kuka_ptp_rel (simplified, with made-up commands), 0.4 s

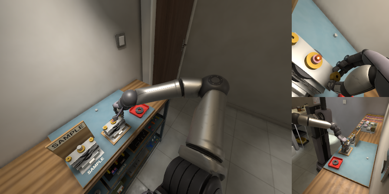R joints 147 65 29 124 72 49 -122, 476 -208 121, 0 0 -100, 100 6 0, 15, tips 13 26 104, 20 54 106, 5 54 106, -8 34 55. Torso joints 765. Base. Camera 111 -61 584, 54 -51 -67, -69 -73 0

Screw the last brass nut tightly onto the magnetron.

PTP_REL {A1 -7.17, A2 -16.73, A3 6.55, A4 -2.54, A5 2.49, A6 22.75, A7 49.10}
GRIP(0.0)
SET_thumb({thumb_x 1.4, thumb_y 7.1, thumb_z -1.9})
SET_index({index_x -1.3, index_y -4.6, index_z -1.1})
SET_middle({middle_x 0.1, middle_y -3.9, middle_z -1.5})
SET_ring({ring_x 0.0, ring_y 0.1, ring_z -3.4})
